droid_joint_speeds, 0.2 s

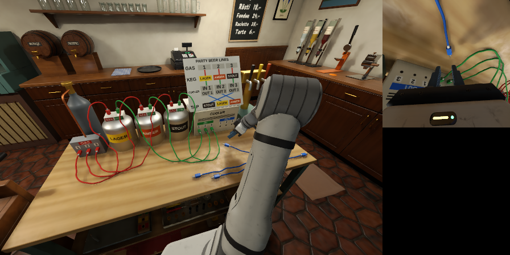R joints 39 23 104 38 53 -104, 544 -249 888, 39 31 -87, -65 76 -2, 27. Torso joints 350. Base. Camera 8 129 1396, 78 -20 -60, -24 -97 0

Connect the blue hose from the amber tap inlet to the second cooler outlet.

[-0.04, 0.02, 0.16, 0.07, -0.09, -0.14, 0.76, 0.000, 0.000, 0.000, 0.00]
